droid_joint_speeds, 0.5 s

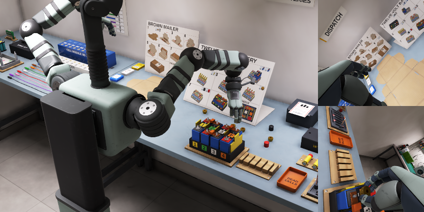R joints 113 -11 -43 60 -77 -77 -161, 497 -291 158, 0 -1 -100, -82 -57 0, 14, tips 13 27 104, 20 54 105, 5 53 105, -9 36 47. L joints 170 60 50 103 84 -19 -53, 434 359 401, 0 0 -100, -100 0 0, 81, tips 13 10 103, 18 -89 104, 3 -89 105, -11 -90 102. Torso joints 740. Base. Camera -822 -1018 1087, 66 57 -50, 63 -78 -6

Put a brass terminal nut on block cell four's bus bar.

[-0.09, -0.04, -0.10, 0.00, -0.01, 0.12, -0.02, 1.00, 0.000, 0.000, 0.000, 0.000, 0.000, 0.000, 0.000, 0.000, 0.000, 0.000, 0.000, 0.000, 0.00, 0.00, 0.00, 0.00, 0.00, 0.00, 0.00, 0.00, 0.000, 0.000, 0.000, 0.000, 0.000, 0.000, 0.000, 0.000, 0.000, 0.000, 0.000, 0.000, 0.000, 0.000, 0.000, 0.000]
